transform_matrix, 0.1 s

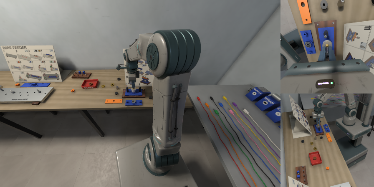R 501 -1 93, 0 0 -100, 95 -31 0, 9. Camera -1 123 556, 64 -23 -73, -33 -94 0
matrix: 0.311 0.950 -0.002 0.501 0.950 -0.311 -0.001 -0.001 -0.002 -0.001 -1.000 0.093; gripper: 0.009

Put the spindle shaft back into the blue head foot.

matrix: 0.311 0.951 -0.002 0.501 0.951 -0.311 -0.003 -0.001 -0.003 -0.001 -1.000 0.093; gripper: 0.023
